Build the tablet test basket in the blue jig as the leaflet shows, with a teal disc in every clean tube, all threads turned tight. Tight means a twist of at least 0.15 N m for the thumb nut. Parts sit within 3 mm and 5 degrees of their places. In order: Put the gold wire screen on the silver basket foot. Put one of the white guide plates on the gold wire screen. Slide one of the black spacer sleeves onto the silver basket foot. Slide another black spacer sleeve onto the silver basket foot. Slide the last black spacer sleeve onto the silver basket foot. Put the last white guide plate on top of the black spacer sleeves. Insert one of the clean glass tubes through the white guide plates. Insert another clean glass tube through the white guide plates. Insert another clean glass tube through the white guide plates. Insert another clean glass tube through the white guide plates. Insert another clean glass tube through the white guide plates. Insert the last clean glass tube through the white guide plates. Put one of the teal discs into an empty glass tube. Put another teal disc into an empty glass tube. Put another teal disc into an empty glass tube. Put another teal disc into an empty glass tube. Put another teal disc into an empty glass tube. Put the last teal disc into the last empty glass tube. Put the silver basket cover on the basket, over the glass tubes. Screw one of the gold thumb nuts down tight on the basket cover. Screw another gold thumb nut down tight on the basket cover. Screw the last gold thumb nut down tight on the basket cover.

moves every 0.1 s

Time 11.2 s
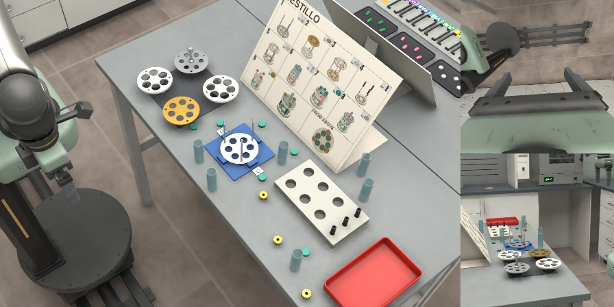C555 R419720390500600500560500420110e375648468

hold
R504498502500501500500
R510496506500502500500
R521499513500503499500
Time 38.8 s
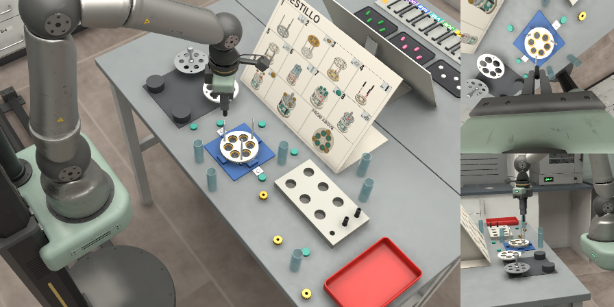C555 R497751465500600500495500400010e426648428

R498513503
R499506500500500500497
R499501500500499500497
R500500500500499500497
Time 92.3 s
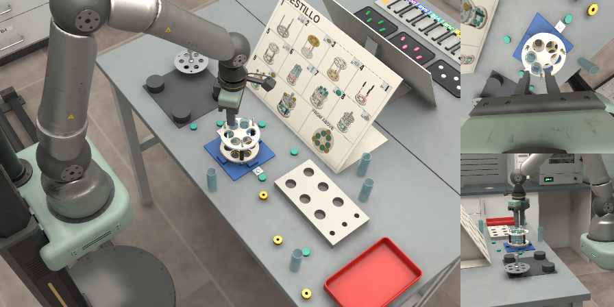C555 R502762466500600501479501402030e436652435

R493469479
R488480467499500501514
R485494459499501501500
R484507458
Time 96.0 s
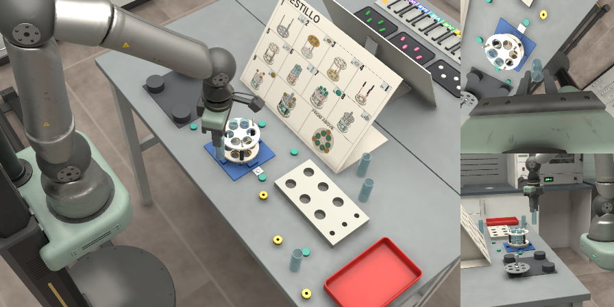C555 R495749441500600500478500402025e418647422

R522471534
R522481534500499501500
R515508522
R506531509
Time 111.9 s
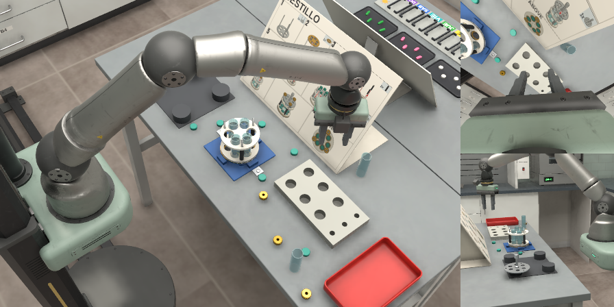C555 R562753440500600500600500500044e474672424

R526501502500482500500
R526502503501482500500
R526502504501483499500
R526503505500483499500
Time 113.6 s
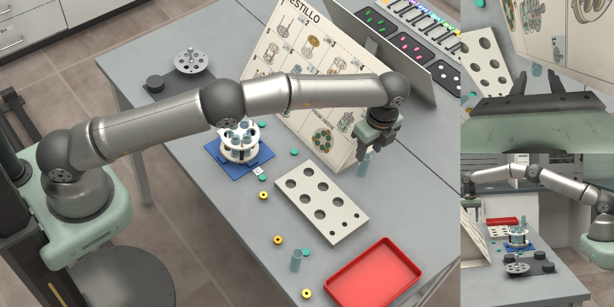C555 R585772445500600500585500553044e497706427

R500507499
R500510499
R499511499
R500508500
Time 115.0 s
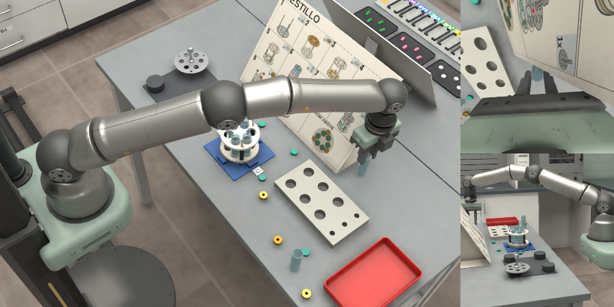C555 R585775444500600500585500553025e497706427

R500467500
R499458500
R499451500
R496450501
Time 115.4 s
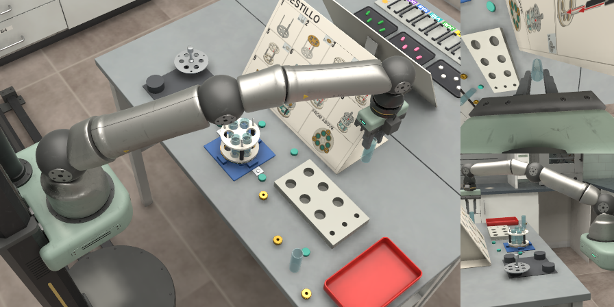C555 R585757444500600500585500553025e496704428

R485455503499502500500
R473461505499504500500
R461470507500505500500
R454482508500506500500
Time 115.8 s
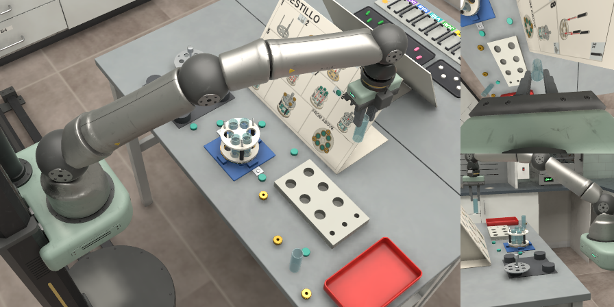C555 R574741447500600500587500549025e486686427

R450490509500507500500
R449495510500507501500
R449498510500507501500
R449497510501507501500
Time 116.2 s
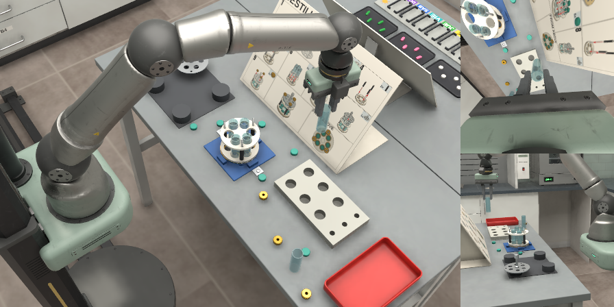C555 R552738451501600500592500539025e466665425

R449497509500507501500
R449497510500507501500
R449497510500507501500
R449497509500507501500
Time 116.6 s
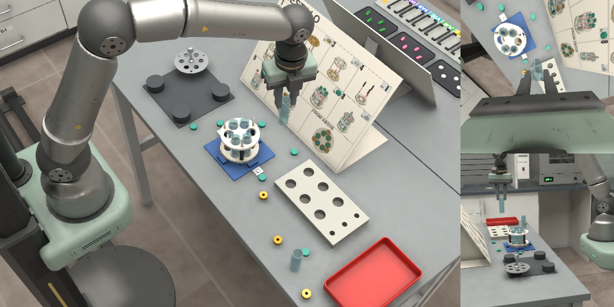C555 R529736455500600500596500528025e447654425

R450498510500507501500
R450500510500507501500
R451507509500507501500
R455516508500506500500
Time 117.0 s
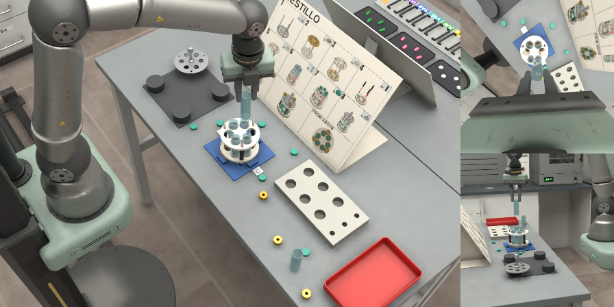C555 R507737459500600500598500517025e428649425

R472529505500504500500
R490538502
R499533501
R500521500
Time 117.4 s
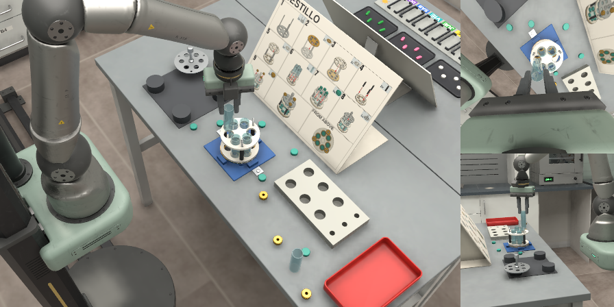C555 R499751460500600500599500514025e428649426

R500510500
hold
hold
hold
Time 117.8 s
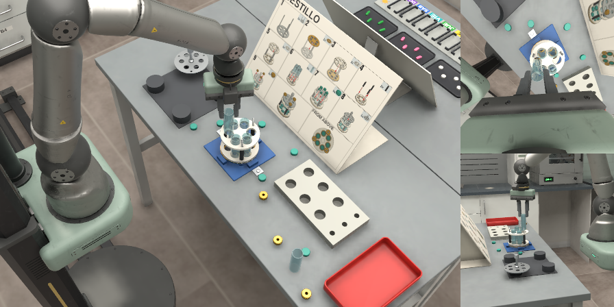C555 R499754460500600500599500514025e430649426

hold
R500501500
R500503500
R500504500
R500504500
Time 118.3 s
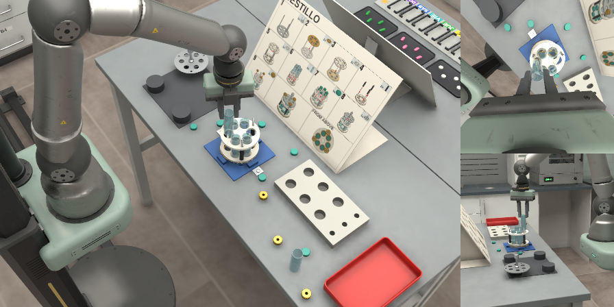C555 R499755460500600500599500514025e430649426

R500504500
R500505499
R500505499
R500504500
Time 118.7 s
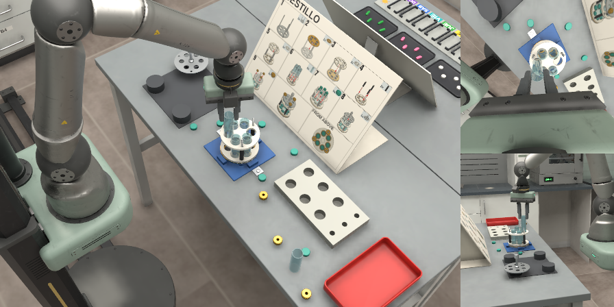C555 R499757460500600500599500514025e431649426

R500503500
hold
hold
hold
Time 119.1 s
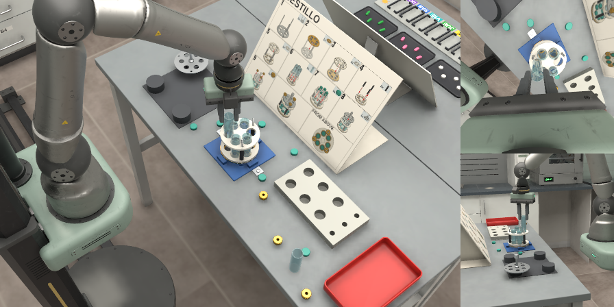C555 R499758460500600500599500514025e432649426

R499506500
R499514500
R500520500
R500523501
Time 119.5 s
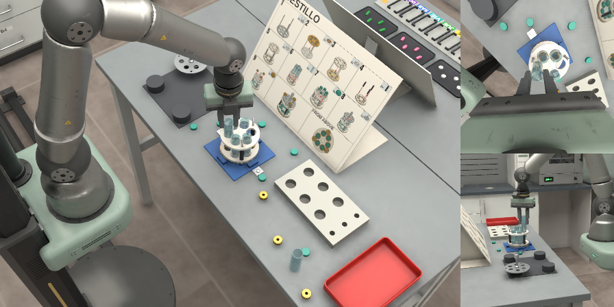C555 R499765460500600500599500514025e435650427

R500521501e516505499
R500516500e513504499
R500512499
R500509500
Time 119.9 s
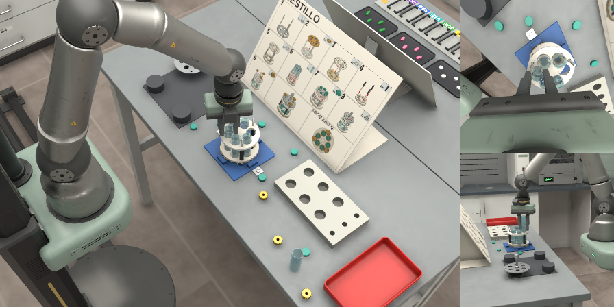C555 R499771460500600500599500514025e440652427

R500504500
hold
hold
R500500500500500500510
R500500500500500500506
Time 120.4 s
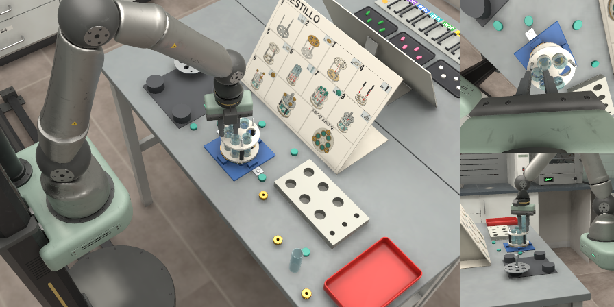C555 R499772460500600500599500514029e441652427

hold
hold
hold
hold
R500491500
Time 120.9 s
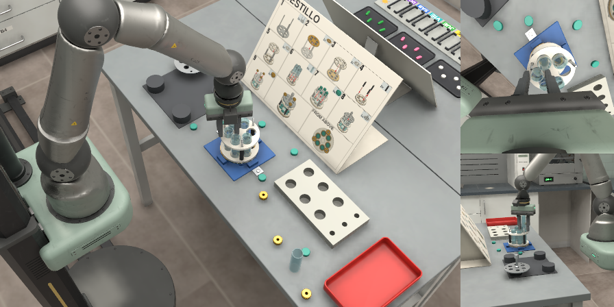C555 R499772460500600500599500514031e441652427

R500481500
R501468496
R505460491500500500513
R511466478
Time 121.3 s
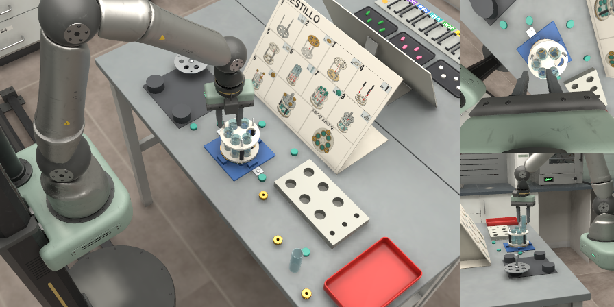C555 R500759458500600500599500514044e433649425

R517479465
R520494457
R522504454
R523508453
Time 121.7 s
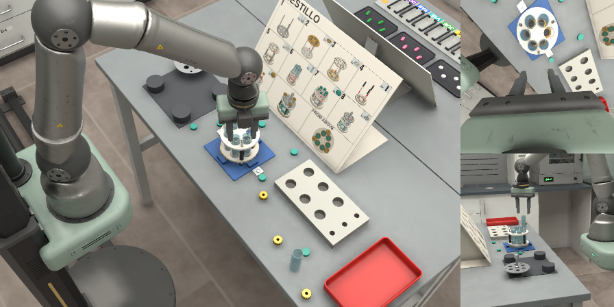C555 R508755441500600500599500514044e433649422

R523508453500501500500
R522508454
R522508454
R522508453
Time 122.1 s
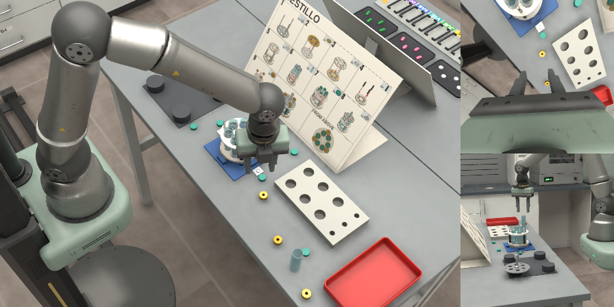C555 R519758420499600501599500513044e442652417

R522508453
R522508454
R522508454
R522508453
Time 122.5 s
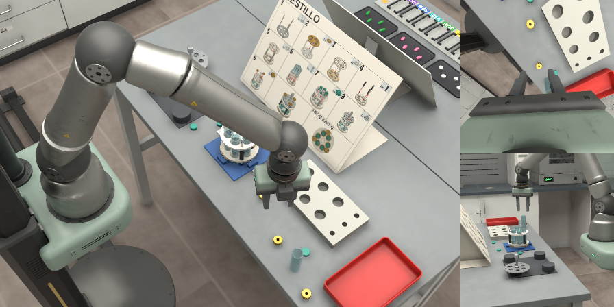C555 R529762399499600501599501513044e452657410

R522508454499501499500
R520513458
R517518464
R511519477
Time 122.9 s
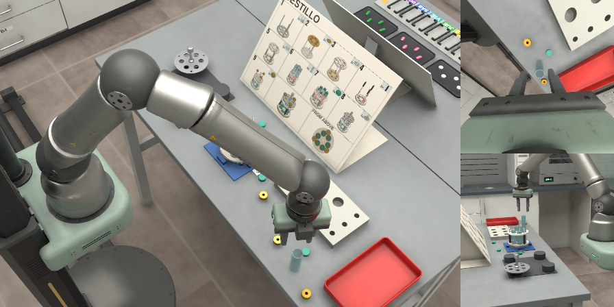C555 R538767380500600500599500513044e462664401

R504517491
R501509499
R500503500500500500500
hold
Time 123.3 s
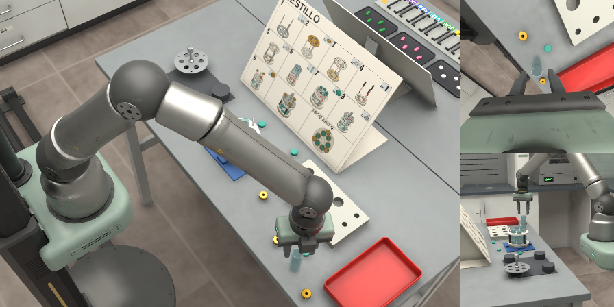C555 R539772378500600500599500512044e464667399

hold
R500504501
R499509501
R499511500
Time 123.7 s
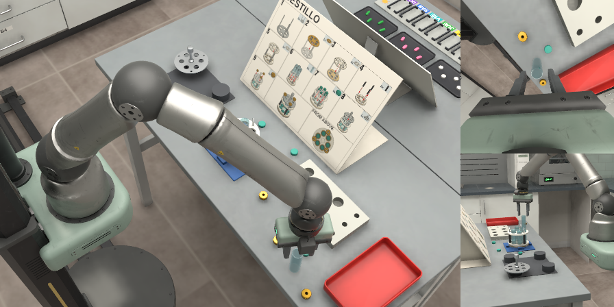C555 R539775378500600500599500513044e465667399

R499510500
R500506500
hold
hold
R500500500500500500475
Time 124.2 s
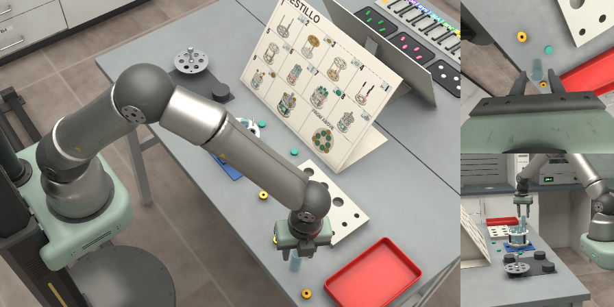C555 R539777378500600500599500512044e466668399

hold
hold
hold
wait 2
R500491501
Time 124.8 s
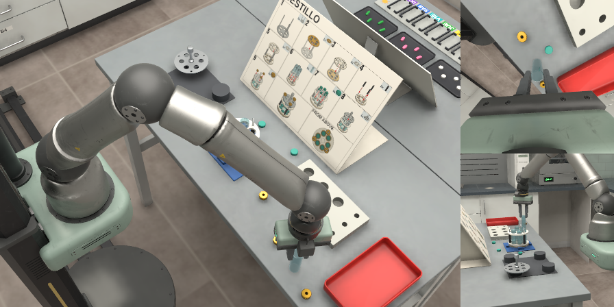C555 R539777378500600500599500512025e466668399

R499481504
R495473518
R490470532
R487472542
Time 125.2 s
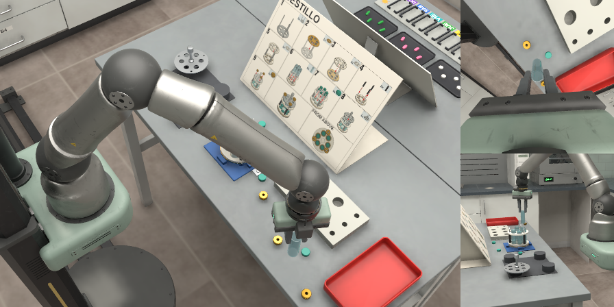C555 R536766386500600500599500513025e459662404

R486475546
R487477548
R486477548
R486478548
